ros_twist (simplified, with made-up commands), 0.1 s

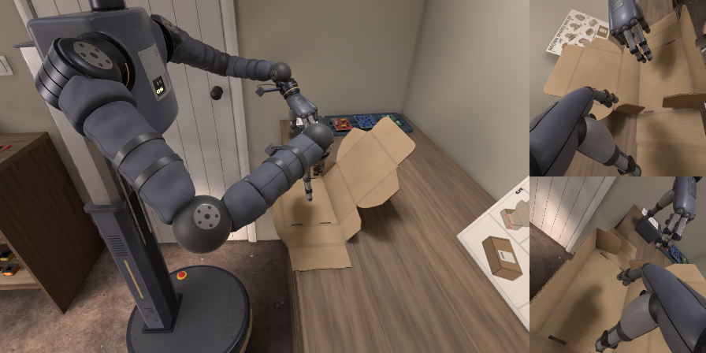R 489 -53 956, 6 2 -100, -1 100 2, 96, tips 15 -9 124, 23 105 125, 6 103 126, -10 40 66, -21 39 60. L 504 184 999, 15 0 -99, -52 85 -8, 96, tips 15 12 123, 24 -106 124, 6 -107 125, -10 -40 66, -21 -39 60. Base. Camera 398 -736 1439, -3 83 -55, 100 0 -5

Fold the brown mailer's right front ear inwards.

right_twist: {linear: {x: -0.122, y: -0.187, z: 0.052}, angular: {x: 0.01, y: -0.79, z: -0.05}}
right_gripper: {position: 0.096}
right_thumb: {thumb_x: 0.000, thumb_y: 0.000, thumb_z: 0.000}
right_index: {index_x: 0.000, index_y: 0.000, index_z: 0.000}
right_middle: {middle_x: 0.000, middle_y: 0.000, middle_z: 0.000}
right_ring: {ring_x: 0.000, ring_y: 0.000, ring_z: 0.000}
right_little: {little_x: 0.000, little_y: 0.000, little_z: 0.000}
left_twist: {linear: {x: -0.011, y: -0.194, z: -0.008}, angular: {x: 0.02, y: 0.24, z: -0.72}}
left_gripper: {position: 0.096}
left_thumb: {thumb_x: 0.000, thumb_y: 0.000, thumb_z: 0.000}
left_index: {index_x: 0.000, index_y: 0.000, index_z: 0.000}
left_middle: {middle_x: 0.000, middle_y: 0.000, middle_z: 0.000}
left_ring: {ring_x: 0.000, ring_y: 0.000, ring_z: 0.000}
left_little: {little_x: 0.000, little_y: 0.000, little_z: 0.000}
cmd_vel: {linear: {x: 0.000, y: 0.000}, angular: {z: 0.00}}
